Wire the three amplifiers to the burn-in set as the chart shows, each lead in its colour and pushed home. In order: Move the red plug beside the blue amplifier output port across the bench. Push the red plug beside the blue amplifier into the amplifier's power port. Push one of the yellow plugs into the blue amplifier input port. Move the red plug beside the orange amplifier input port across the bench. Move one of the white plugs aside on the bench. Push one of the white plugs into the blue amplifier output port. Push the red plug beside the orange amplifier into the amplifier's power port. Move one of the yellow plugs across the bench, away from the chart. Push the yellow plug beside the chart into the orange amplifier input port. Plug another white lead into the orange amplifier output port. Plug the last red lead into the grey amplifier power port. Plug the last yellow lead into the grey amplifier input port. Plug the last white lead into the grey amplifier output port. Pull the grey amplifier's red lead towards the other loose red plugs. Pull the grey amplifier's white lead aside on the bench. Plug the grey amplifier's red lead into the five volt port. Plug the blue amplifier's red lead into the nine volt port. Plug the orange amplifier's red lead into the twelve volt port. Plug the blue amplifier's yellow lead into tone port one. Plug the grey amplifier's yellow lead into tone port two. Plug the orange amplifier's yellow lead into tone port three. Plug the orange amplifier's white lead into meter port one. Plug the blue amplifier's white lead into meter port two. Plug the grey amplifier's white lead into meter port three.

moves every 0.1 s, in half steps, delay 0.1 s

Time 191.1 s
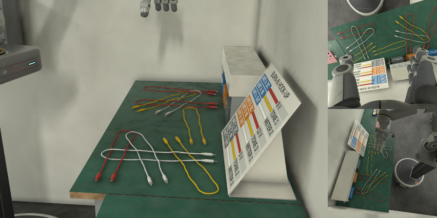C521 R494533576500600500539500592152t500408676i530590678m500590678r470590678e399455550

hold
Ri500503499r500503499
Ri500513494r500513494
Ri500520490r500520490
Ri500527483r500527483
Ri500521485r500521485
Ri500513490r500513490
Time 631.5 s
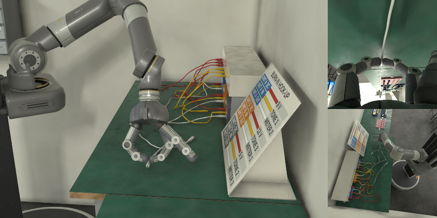C521 R490633494501591458599493486002t500485658i530626656m500510661r470626656e461527607

R500496513500496500500
R501492528500494500500
R502486541500492500500
R503484552500490500500e472482541
R505482566500486500500e463480552
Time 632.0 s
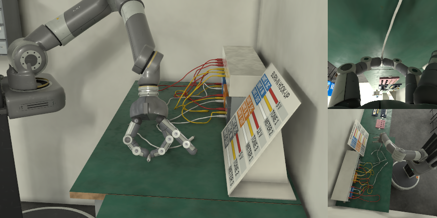C521 R490631501503591458599493491002t500485658i530626656m500510661r470626656e458524611

R505478579502484501500e452476557
R504472591502482501500
R505470599500480500500
R507470608499480502500
R508468609500480503500e423486569
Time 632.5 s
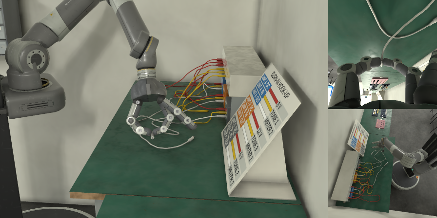C521 R492624526511591460599492509002t500485658i530626656m500510661r470626656e442516627

R508468609502478501500e419488564
R507468608502478501500
R508468609500478500500
R509474594499478502500
R512500524500472503500
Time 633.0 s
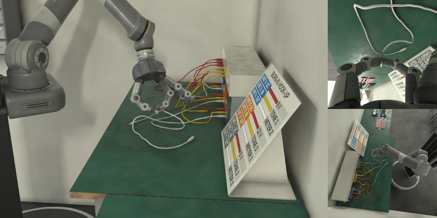C521 R494615556519591462595493530002t500485658i530626656m500510661r470626656e418512644

R520528447502466501500e540450420
R521536418503470500500e556450402
R514530428500476500500e547454398
R511526436500478500500e539458394
R513524437501478498500e534466398
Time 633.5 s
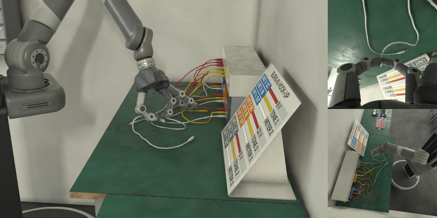C521 R498622544527591469584494554002t500485658i530626656m500510661r470626655e424502627

R512522441501482498500e527472405
R510520447501482498500e523478407
R510520447501482498500e520484410
R509520444500484497500
R510520447498482499500
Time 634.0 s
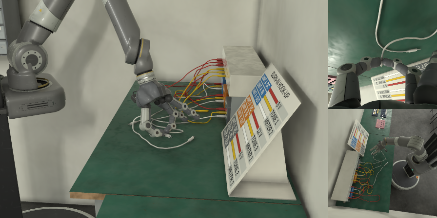C521 R502628529532591475572494569002t500485658i530626656m500510661r470626655e432496601

R510518447500482500500
R510522447501482498500
R510526450501484498500
R505528464500488500500
R504530485
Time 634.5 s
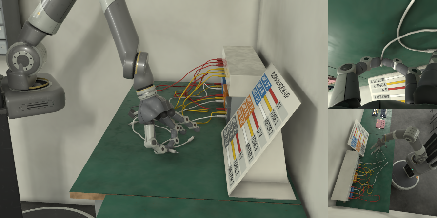C521 R504635514536591480560494580002t500485658i530626656m500510661r470626655e438496579

R501524496
R498512499
R500504500
R500500500501500498500
hold
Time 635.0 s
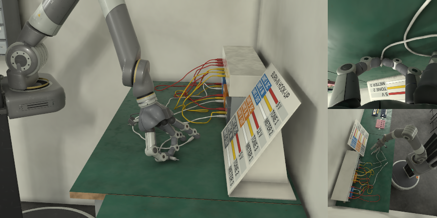C521 R505639513536591481559494580002t500485658i530626656m500510661r470626655e440499573

hold
hold
Rt500505497m500491495
Rt500501499m500498499
Rt500499500m500501500
Rt500497500m500503500
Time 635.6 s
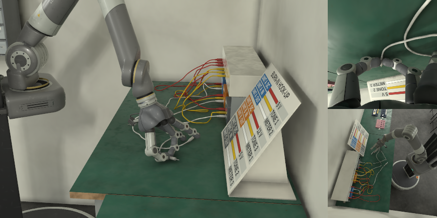C521 R505639513537591481559493580002t500485658i530626656m500510661r470626655e440498573

Rt500496500m500504500
Rt500494500m500507500
Rt500496500i500499501r500499501
Rt500498500
hold
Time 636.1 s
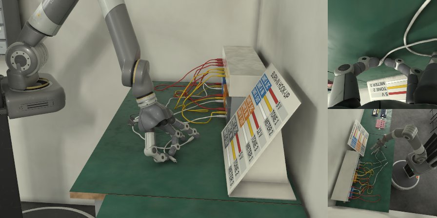C521 R505639513537591481559493580014t500480658i530626656m500517661r470626656e440498573

hold
R500498500
R500494500
R500488500t500501500
R499482502498500499500e494494515
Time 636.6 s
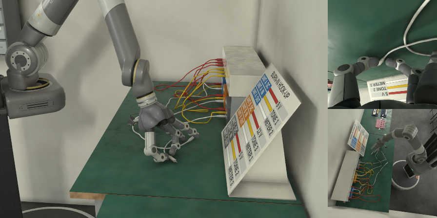C521 R505639513537591481559493580016t500479658i530625656m500518661r470625656e440498573

R499478502497500498500
R499478502497500498500
R498480499496500495500
R500484500
R498490499497500498500
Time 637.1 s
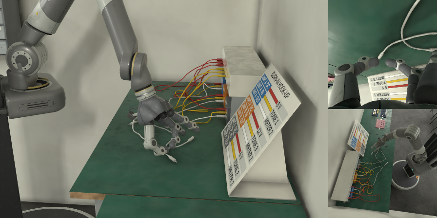C521 R505633514539590479559493581015t500480658i530625656m500518661r470625656e435495575

R502496501
hold
hold
hold
hold
R500500500502506501500
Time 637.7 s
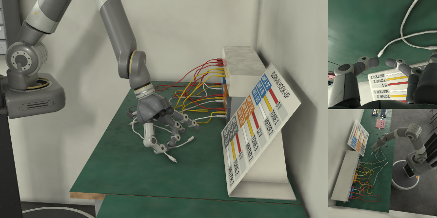C521 R505632514540589478559494581015t500480658i530625656m500518661r470625656e434494575

R502498501502514501500
R503498500502520501500
R504498498503524502500
R506500499503530502500
R504502501503532502500
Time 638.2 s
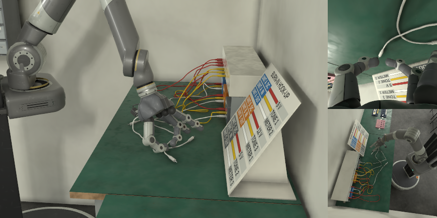C521 R505632513536590474570493571015t500480658i530625656m500518661r470625656e438497583

R504502501500526503500
R504502498500520503500
R503502500502514501500
hold
R500502500499502502500
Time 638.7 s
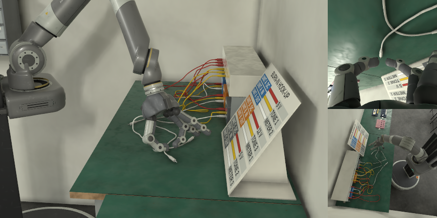C521 R506632513528591469584493553015t500480658i530625656m500518661r470625656e445504597

hold
R500500500500500500500
hold
hold
hold
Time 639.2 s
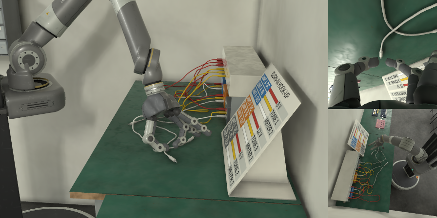C521 R506632513527591469585493553015t500480658i530625656m500518661r470625656e446505598

R500506500
R498514499
R500522497
R498526499
R498522499
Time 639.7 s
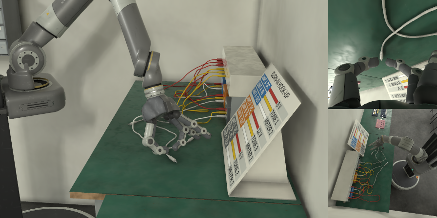C521 R506635513527591469585493553015t500480658i530625656m500518661r470625656e447506596

R499518502e508506493
R500512500e506506495
R500508500e504502495
Re501500498
hold
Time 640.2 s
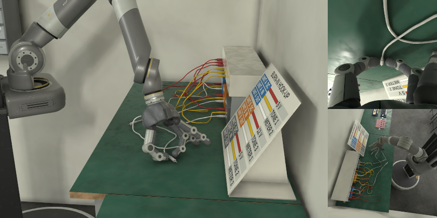C521 R506640513527591468585493553015t500480658i530625656m500518661r470625656e449507594

Rt500499500
hold
hold
Rt500504500m500494499
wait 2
Rt500504500m500495500
Rm500495500
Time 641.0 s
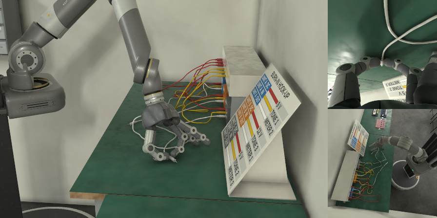C521 R505640513527591469585493553006t500483657i530625656m500513660r470625656e449507594

Rt500503500m500495500
Rt500502498i500499501m500496497r500499501
Ri500497503m500495496r500495504
R500500500t500505498i500496504m500492496r500493506
R499496502t500505498i500495504m500492496r500493506
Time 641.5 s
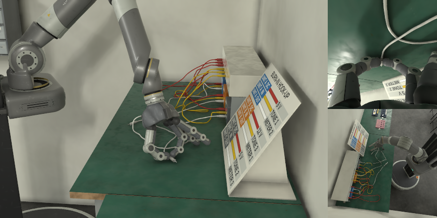C521 R506640513527591469585493553003t500485658i530624657m500511660r470624658e449507594

R498490503i500494505m500491496r500492506
R494484508t500506497i500495504m500490495r500492506
R494482511i500497502m500489494r500493505
R494482511t500507496i500498501m500488493r500492505
R494482508t500508496i500499501r500493504
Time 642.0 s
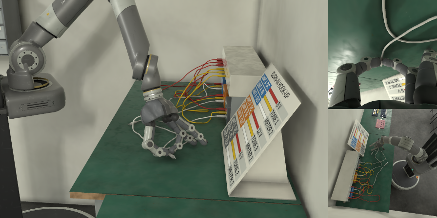C521 R505637515527591469585493553002t500485658i530613667m500510661r470612667e447505596

R496484505t500508495i500500499m500487492r500493504
R499490502t500509495i500501500r500492504
Rr500492504
Ri500500499r500493504
Ri500498501r500495502
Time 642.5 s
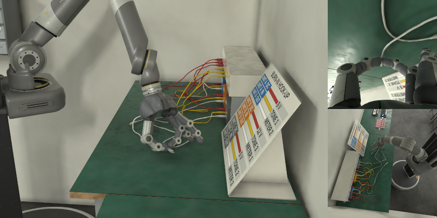C521 R504633516527591469585493553002t500485658i530608670m500510661r470600674e444504598

Ri500494503
Ri500492504r500498501
hold
R502496504501496498500i500494503
R506488515502488497500i500494503
